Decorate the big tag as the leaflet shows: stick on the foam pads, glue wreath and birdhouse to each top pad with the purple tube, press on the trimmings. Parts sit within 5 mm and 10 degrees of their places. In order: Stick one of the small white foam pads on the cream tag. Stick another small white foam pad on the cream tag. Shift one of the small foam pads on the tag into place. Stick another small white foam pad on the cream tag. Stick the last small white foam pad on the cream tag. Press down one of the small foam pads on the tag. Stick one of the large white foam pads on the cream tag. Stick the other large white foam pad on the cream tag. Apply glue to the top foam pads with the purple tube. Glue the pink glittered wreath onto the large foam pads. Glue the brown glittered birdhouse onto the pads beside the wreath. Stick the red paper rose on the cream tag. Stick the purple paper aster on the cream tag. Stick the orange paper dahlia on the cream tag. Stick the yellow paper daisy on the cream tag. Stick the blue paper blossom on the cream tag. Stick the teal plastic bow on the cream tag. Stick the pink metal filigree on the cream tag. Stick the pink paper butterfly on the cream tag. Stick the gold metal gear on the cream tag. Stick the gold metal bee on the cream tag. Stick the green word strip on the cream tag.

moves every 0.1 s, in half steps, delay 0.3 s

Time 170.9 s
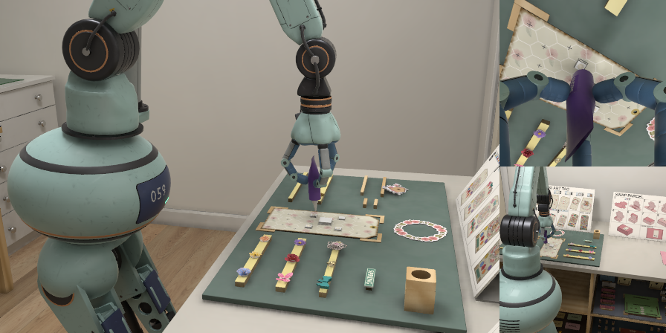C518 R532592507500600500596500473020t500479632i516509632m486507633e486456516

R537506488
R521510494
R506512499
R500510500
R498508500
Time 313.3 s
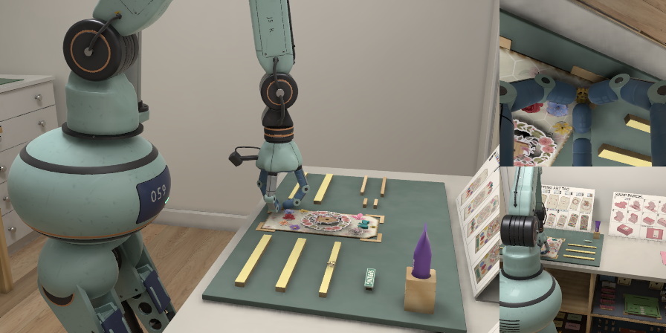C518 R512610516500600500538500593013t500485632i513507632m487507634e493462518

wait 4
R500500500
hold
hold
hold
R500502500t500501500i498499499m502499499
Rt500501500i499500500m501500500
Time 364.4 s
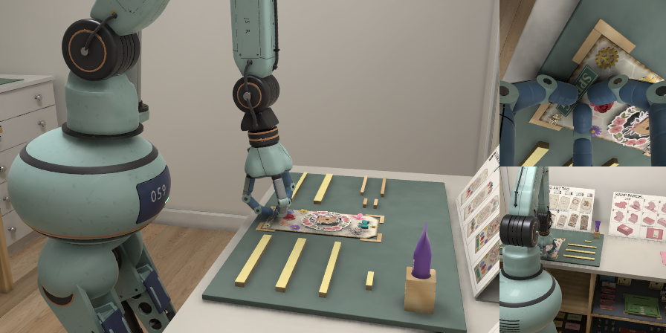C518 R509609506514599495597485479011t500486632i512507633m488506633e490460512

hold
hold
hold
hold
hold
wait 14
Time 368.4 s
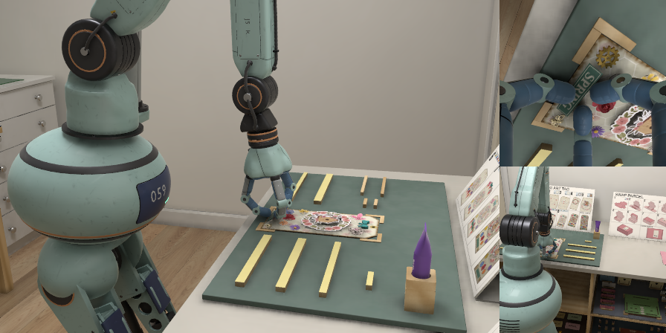C518 R510609506514599496596485478019t500483632i515509633m485509633e490461512

hold
hold
hold
hold
R500500498500500498500t500502500i498499499m502499499
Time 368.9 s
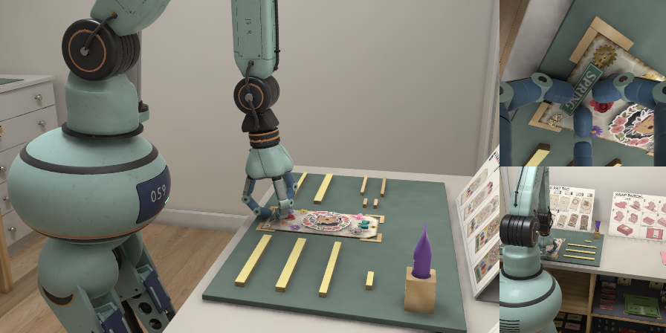C518 R510609506514599496596485478020t500482632i516509633m484509633e490461512

R498500498502502496500t500503499i497498498m503498498
R496500498501502494500
R496500500499502492500i498499499
R496500500m501499500
R498500500500500496500
Rt500501500i499500500
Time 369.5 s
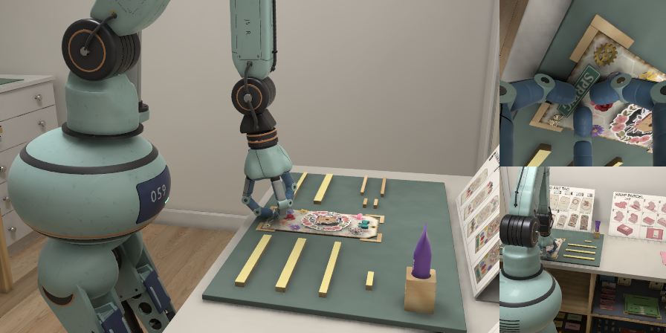C518 R510609506518598496596482476014t500485632i513507631m487508631e490461511

R500502498m501500500
R500504498i499499500
R500504500t500501500m501499500
Rt500499502i501500502m499500502
Rt500498502
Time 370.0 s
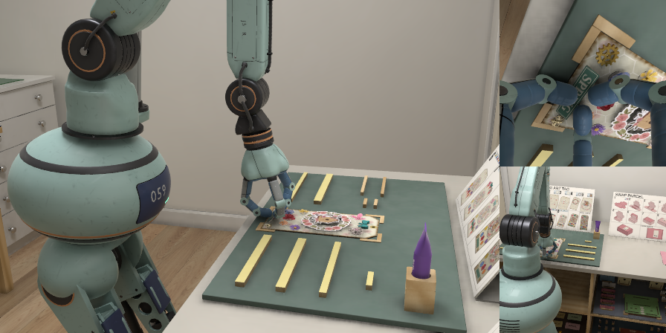C518 R509609506520598496595479476012t500486631i512507631m488507631e490461510

hold
Rt500498502
Rt500498502
hold
Rt500497503
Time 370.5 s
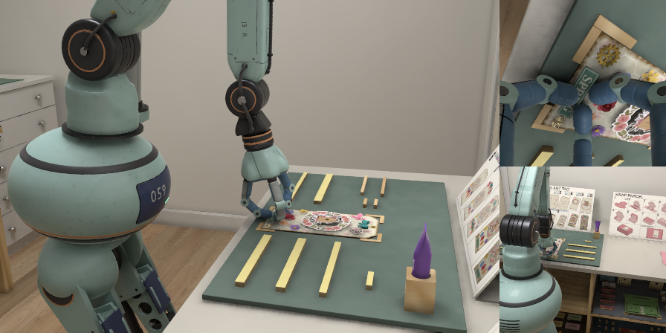C518 R509610506520598496595479476013t500486632i512507633m487507633e491461510

Rt500493502i505502500m496502499
R502502500500500498500t500492502
R504504500500500496500t500492502i505503500
R504502500499500494500i501501500
Rm500500501
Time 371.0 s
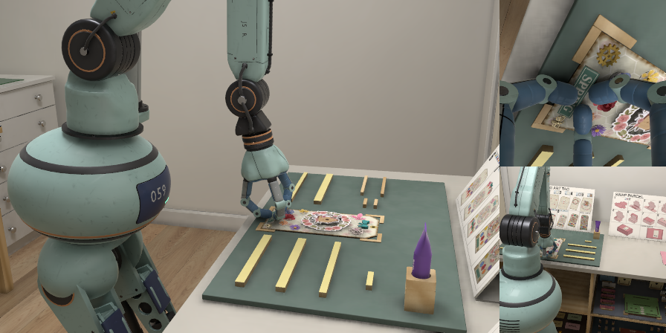C518 R509610506521598495595479476020t500482633i516509633m485509632e491461510

hold
R500502500498500498500t500498503
Rt500499503
Ri499500500
hold
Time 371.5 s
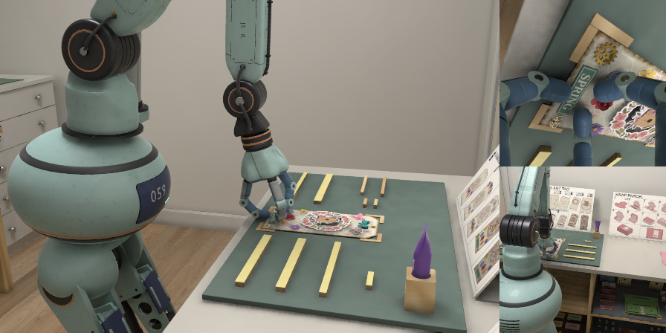C518 R510609505523597495594476476023t500480632i517510633m483509633e491462510

hold
R502500500t500504501i496497500m505497500
R502496500t500504500i496497500
R504494500500502502500t500505499i496497499m505497499
R504496500501502506500t500505499i495497500m505497499
R504498502501502508500t500505500m505497500
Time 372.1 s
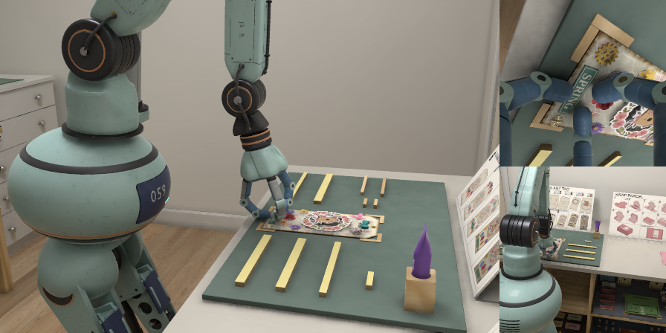C518 R510609505523597494594476476014t500484633i513507633m488507633e490461511

R502500502501502506500t500504500i496498500m504498500
R502502500500500504500t500505500i495498500m505498500
R502504498t500505500i495498500m504498500
R500506498t500505500i496498500
R500508500t500502498i496498497m504498497
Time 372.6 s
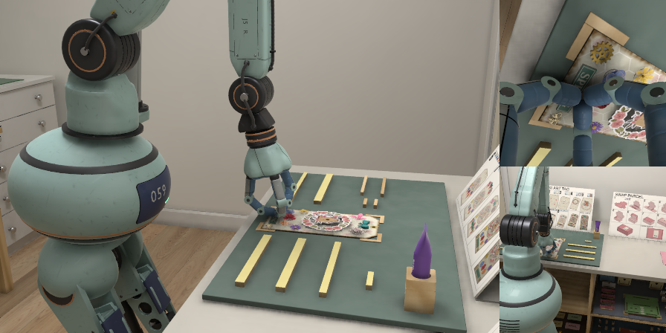C518 R511609506518598495595481475001t500491633i508504633m493504633e490460511

R500510500t500503497i495497496m506497496
R500514500t500505497i492495494m509495494
Rt500508496i489493492m512493492
Rm512493492
Rt500507496
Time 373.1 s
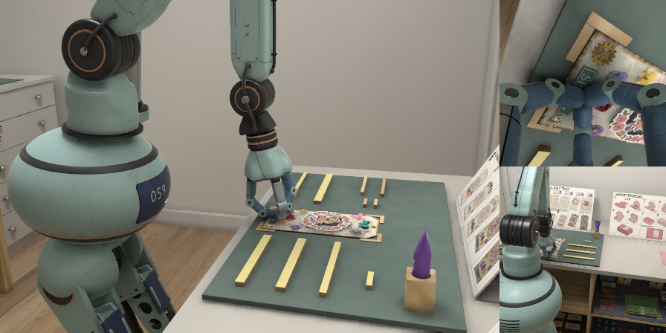C518 R511610505518598495595481475000t500494632i507504633m494504633e491462511

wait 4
R500502502t500504497i491495494m509495494
R500494502t500491500i503502498m497502498
R498486500t500479502i517510500m483510500
R498480500t500476502i522513501m478513501
R502468504500498502500t500482501i518510502
R509456509502494504500t500492500
R522442522505488508500
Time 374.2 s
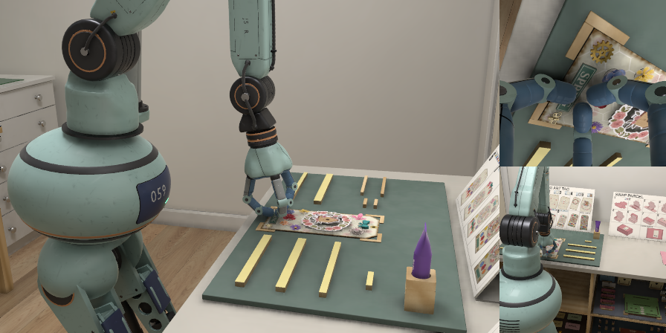C518 R510606506518598495595481475037t500472634i523513633m478513633e489459512

R534432537505484512500
R546432554505482514500
R555442565506480516500
R557458565505480514500
R554472559505484512500
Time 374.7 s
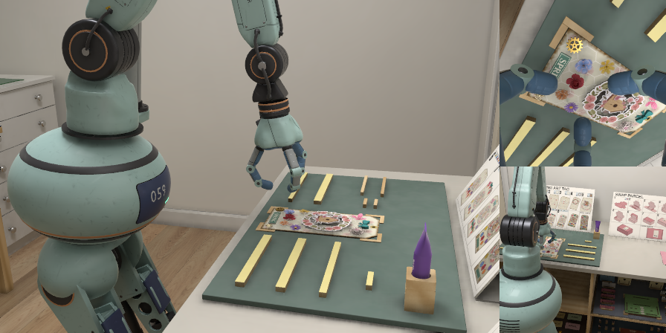C518 R517591513511599500598489486050t500467634i529516634m472516634e477449519

R541484544505488508500
R525494526502494504500
R511500511502498502500
hold
R502500500
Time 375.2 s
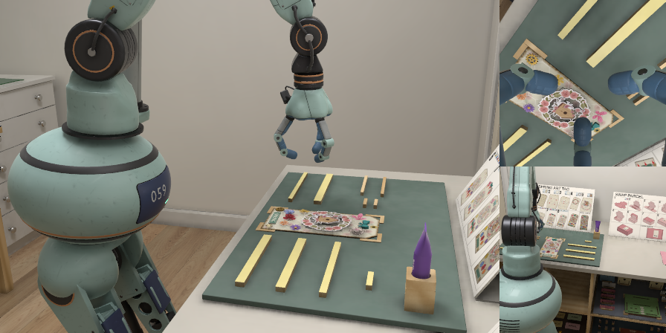C518 R529584527501600503600499498050t500467634i529516634m472516634e479449525

hold
hold
hold
hold
hold
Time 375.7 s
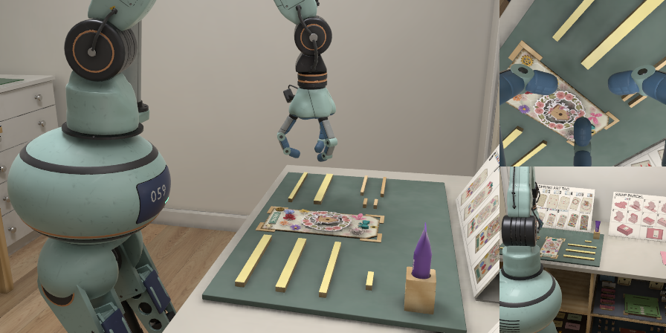C518 R530584527501600504600499499050t500467634i529516634m472516634e480450525

hold
hold
hold
hold
hold
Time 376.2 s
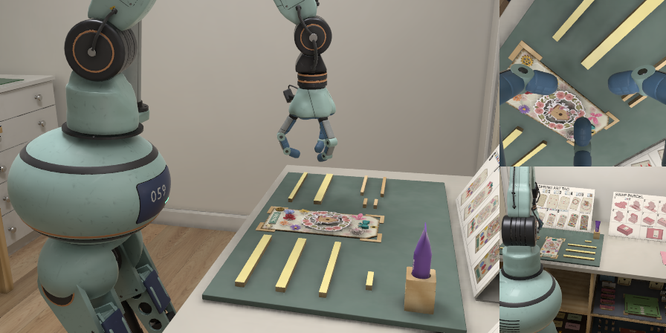C518 R530584527501600504600499499050t500467634i529516634m472516634e480450525

done
